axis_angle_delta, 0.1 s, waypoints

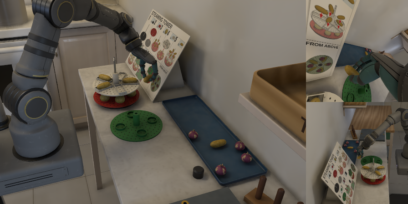R 475 169 132, 0 0 -100, 62 -79 0, 19, tips 13 24 105, 18 55 106, 4 56 105. Base. Camera 145 -779 639, 29 80 -53, 94 -34 1

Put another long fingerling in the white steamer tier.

position: -6.0 12.4 -0.1; rotation: 0.00 0.01 1.00 15.3; gripper: 0.5; thumb: 0.2 0.6 -0.1; index: 0.0 -0.4 -0.1; middle: 0.0 -0.2 0.0
base: 0.1 0.0 -0.1
